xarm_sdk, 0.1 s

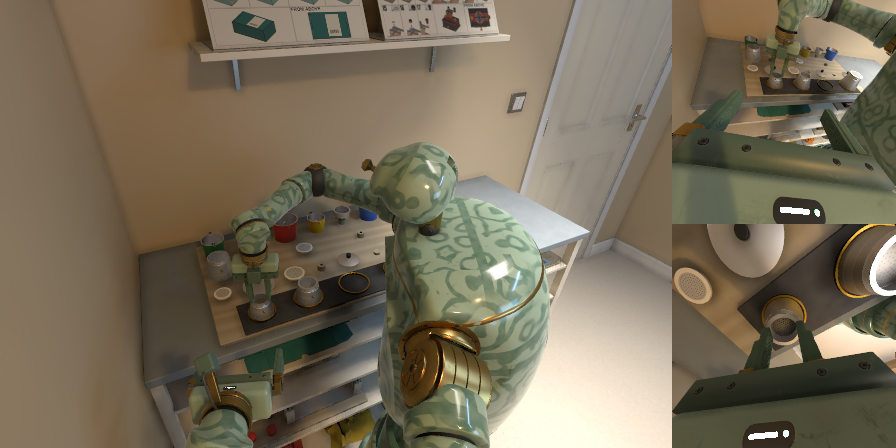R 471 -133 943, 0 0 -100, -99 -16 0, 34. L 399 181 1090, 16 -94 -32, -98 -17 2, 110. Base. Camera 201 594 1637, 8 -84 -53, -100 -10 0
right.set_servo_cartesian([471.2, -132.8, 943.3, 180.0, 0.1, -80.7])
right.set_gripper_position(262)
left.set_servo_cartesian([399.3, 180.9, 1089.7, 176.3, -71.5, -76.4])
left.set_gripper_position(850)
base.move(0.0, 0.0, 0.0)

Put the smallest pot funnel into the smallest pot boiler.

right.set_servo_cartesian([471.6, -132.7, 938.9, 179.8, 0.2, -80.6])
left.set_servo_cartesian([400.8, 180.9, 1089.4, 176.2, -71.5, -76.3])
